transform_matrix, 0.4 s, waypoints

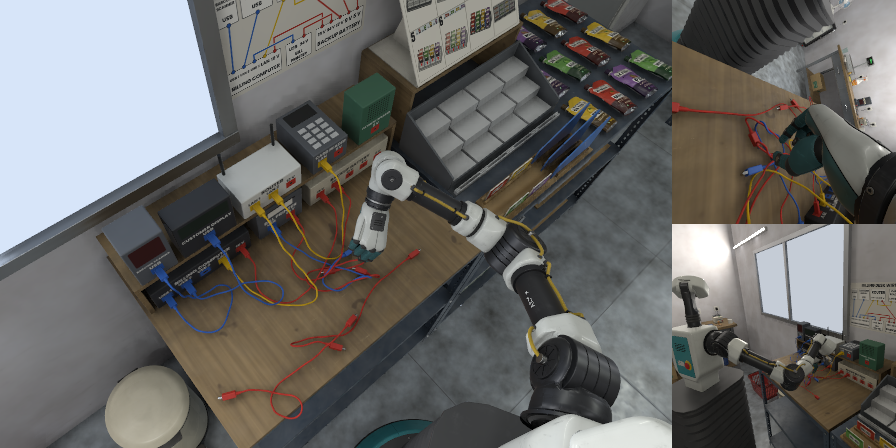R 418 -424 914, 31 14 -94, -40 92 0, 6, tips 15 31 124, 16 61 125, 6 44 74, -10 40 66, -22 39 60. Base. Camera 329 121 1967, 14 -49 -86, -94 -35 5
matrix: -0.863 -0.396 0.313 0.418 -0.372 0.918 0.136 -0.424 -0.341 0.001 -0.940 0.914; gripper: 0.006; thumb: 0.015 0.031 0.124; index: 0.016 0.061 0.125; middle: 0.006 0.044 0.074; ring: -0.010 0.040 0.066; little: -0.022 0.039 0.060
base: 0.000 0.000 0.000

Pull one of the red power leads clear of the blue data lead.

matrix: -0.877 -0.361 0.318 0.414 -0.340 0.933 0.119 -0.425 -0.339 -0.004 -0.941 0.891; gripper: 0.000; thumb: 0.015 0.038 0.123; index: 0.016 0.056 0.124; middle: 0.006 0.044 0.073; ring: -0.010 0.041 0.065; little: -0.021 0.039 0.060
base: 0.001 0.001 0.000
